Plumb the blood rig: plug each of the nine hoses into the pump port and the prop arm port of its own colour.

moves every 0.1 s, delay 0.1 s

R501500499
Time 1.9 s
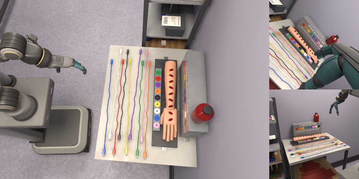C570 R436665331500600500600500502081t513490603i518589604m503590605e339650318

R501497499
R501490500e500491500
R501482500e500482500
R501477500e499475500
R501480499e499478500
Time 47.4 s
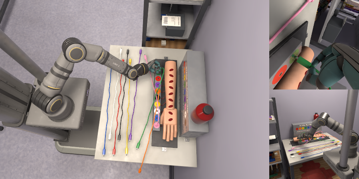C570 R536752375586547478525500597000t514531590i516546592m505538553e433674360

R494502501t501506497i501494497
Rt502508496i502492496
Rt502509496
Rt502510495i501490494
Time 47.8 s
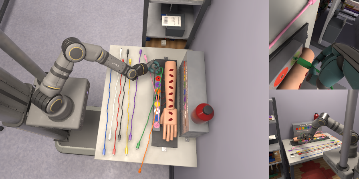C570 R534753376586547478525500597000t513531590i516546592m505538553e433674360

Rt502511494i500489493
R499503497
hold
hold
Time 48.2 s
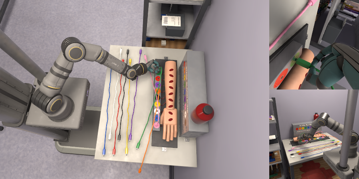C570 R534753376586547478525500597000t514531590i515546592m505538553e432674360

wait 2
R500503498t504517489i504483488
R500506498t505524482i506477480
R500508497t505525481i506477479
R499511496
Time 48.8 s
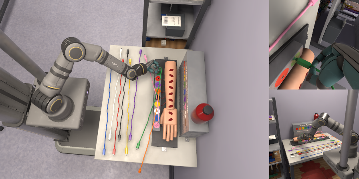C570 R534753375586546478525500597000t513532590i516546592m505538553e432675360

R499512496
R499514495i506476479
hold
hold
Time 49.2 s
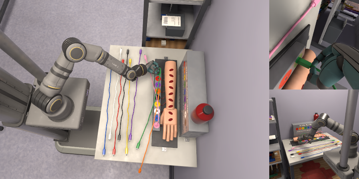C570 R534755375586546479525499597000t513532590i515546592m505538553e433676361

R499508497
R500505498
R500503499
R500500500
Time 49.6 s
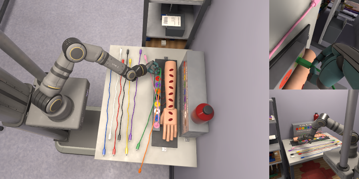C570 R534755375586546479525499597000t513533590i515546592m505538553e433676361

hold
hold
hold
hold
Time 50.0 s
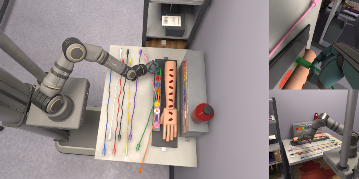C570 R534755375586547478525500597000t513532590i515546593m505538553e433675360

hold
Rt505519487i505482485m500500501
Rt503506496i502495495m500499505
Rt502495500i500505499m500499506
Rt501494500i499507499m500500505
Rt501493501i498507500m500500505
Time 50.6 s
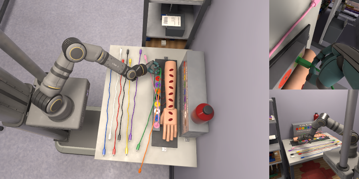C570 R534755375586547478525500597000t514530590i516548591m505537558e433675361

Ri499504500m500499504
Rt500499500i500501500m500500502
R499498499i500499500m500500501
R491494501
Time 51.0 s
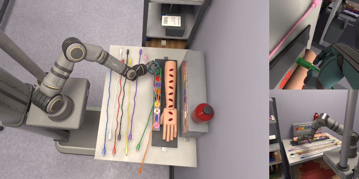C570 R534755375586547478525500597007t515525591i515553591m505537562e433675361

R483488504501501501500
R478477506505504505500
R478466507510508510500
R479452509518515518500
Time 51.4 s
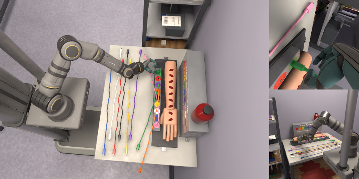C570 R529750377584549477527498596006t515526590i515553592m505537562e429671360

R480445511525521525500
R478450516531526530500
R478463519534529532500
R477483525534532533500
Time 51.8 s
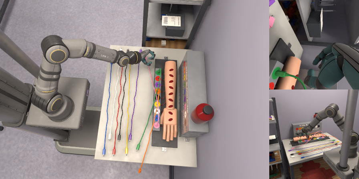C570 R521735381561576478551483584006t515526590i515553592m505537562e422656349

R477500530533533532500
R477516533533534531500
R478527533534535528500
R480536529537536523500
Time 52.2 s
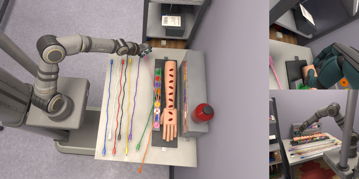C570 R512736392524597496584481550006t515526590i515553592m505537562e419655348

R481542526539536517500
R482549522538534510500
R483553520534531505500
R490551517524522501500
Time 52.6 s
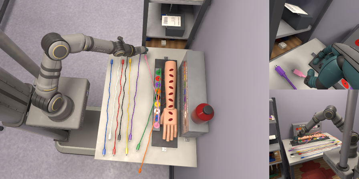C570 R505750402511594533599487505006t515526590i515553592m505537562e420660354

R496543515513512500500
R501528510
R501513505502501500500
hold
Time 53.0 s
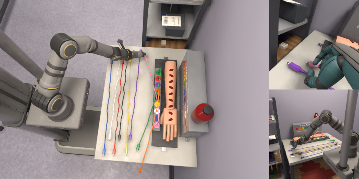C570 R504763408516588545599488488006t515526590i515553592m505537562e425668360

hold
hold
hold
R502508504
R503515508499500500500
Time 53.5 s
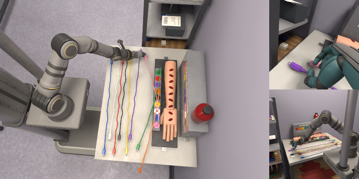C570 R504764408516587546599488488006t515526590i515553592m505537562e426668360

R504520510
R503518508
R503514506
R502511505
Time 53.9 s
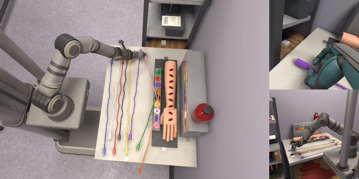C570 R505770411516588545599488488006t515526590i515553592m505537562e427673364

hold
hold
hold
hold
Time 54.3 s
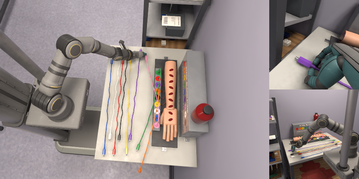C570 R505771412516588545599488488005t515527589i515553592m505537562e427676365

hold
Rt500500501i500497500
Rt500503501i501495500
hold
Ri501495500
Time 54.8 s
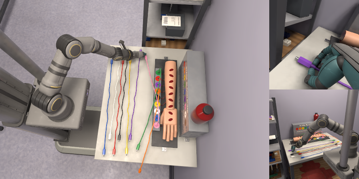C570 R505771412516588545599488488002t515528590i515549592m505537562e427676365

Rt499502501i500495500
Rt499499500i500499499
Rt500503498i501496497m500500498
Rt500509496i502490494m500500497
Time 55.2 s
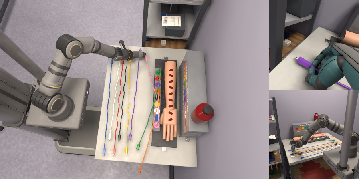C570 R505771412516588545599488488000t515530590i516547592m505537562e427676365

R501499499t501510495i502489494
R501486499498500499500m500500497
R501471499496499497500
R502455495491494495500t500507497i501493496m500500497
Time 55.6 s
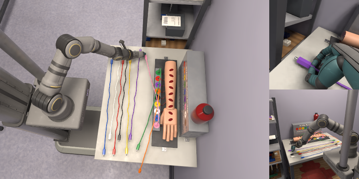C570 R506770412517588544598487488000t515530590i516545591m505537558e427676365

R503446488485488493500t500504499i501496498
R508441478476479490500m500500497
R511439469469472487500i500495498
R514444460465468483500t500505498m500500498
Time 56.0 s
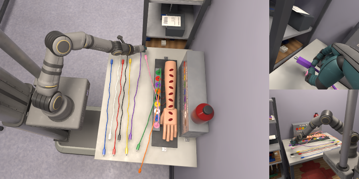C570 R507753408519594530597478507000t515530590i517545592m506537555e419668363

R515451454463467480500
R516460448463468476500m500501498
R516467444463470473500
R516477439462472471500
